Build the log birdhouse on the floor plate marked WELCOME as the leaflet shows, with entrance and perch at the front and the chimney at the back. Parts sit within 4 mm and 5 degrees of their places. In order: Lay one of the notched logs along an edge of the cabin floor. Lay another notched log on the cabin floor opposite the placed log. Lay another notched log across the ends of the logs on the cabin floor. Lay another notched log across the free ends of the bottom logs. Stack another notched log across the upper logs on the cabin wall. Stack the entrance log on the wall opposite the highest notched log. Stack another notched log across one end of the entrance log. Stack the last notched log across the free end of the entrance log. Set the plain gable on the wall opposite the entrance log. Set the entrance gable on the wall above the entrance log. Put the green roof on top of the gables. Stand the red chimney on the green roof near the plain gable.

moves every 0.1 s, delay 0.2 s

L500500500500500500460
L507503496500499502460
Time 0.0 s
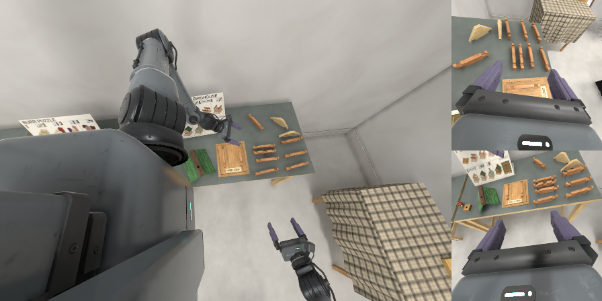C569 R557679238483558580598505517094e525619125 L520696349581557490489499401094e441587374

L518509491501497504460
L529520486501495505500
L535532483500493507460
L538540481500493508464
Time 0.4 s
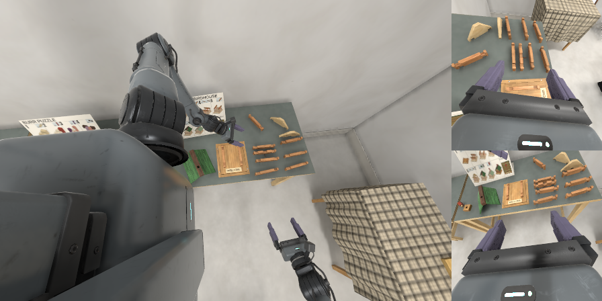C569 R557679238483558580598505518094e524618126 L526700346579561494493499400074e438593371

L539542482501494509500
L538543483501494508500
L538543484500494507500
L538542485499494507500
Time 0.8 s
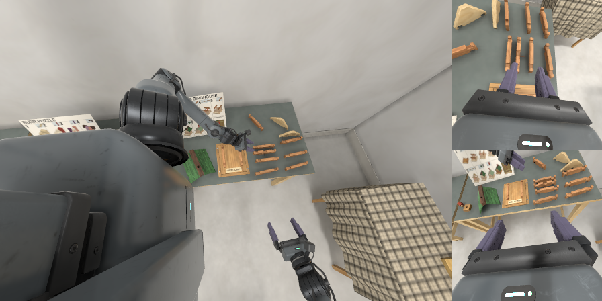C569 R557679238483558580598505517094e525619125 L544719338571570502503500400038e443619358

L538539488500495506500
L532533491500497505500
L524525495500498503500
L515515499
